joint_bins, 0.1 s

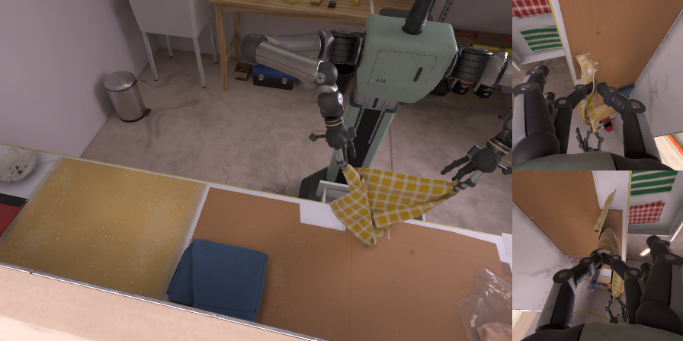R joints 109 60 -93 129 -64 3 -13, 506 -148 1130, 35 40 -85, -94 14 -32, 0, tips 0 -2 144, 23 78 145, 0 9 147, -23 77 145. L joints 112 70 -95 130 -66 5 -32, 503 216 1131, 38 -37 -85, 91 -2 42, 0, tips 0 8 145, 23 -77 145, 0 -8 148, -23 -77 145. Torso joints 787. Base. Camera 1230 -285 1979, -59 -14 -79, -23 97 1

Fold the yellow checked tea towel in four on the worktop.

132 128 130 128 125 130 126 0 128 128 128 128 128 128 128 128 128 128 128 128 132 126 131 127 123 131 132 0 128 128 128 128 128 128 128 128 128 128 128 128 128 128 128 128
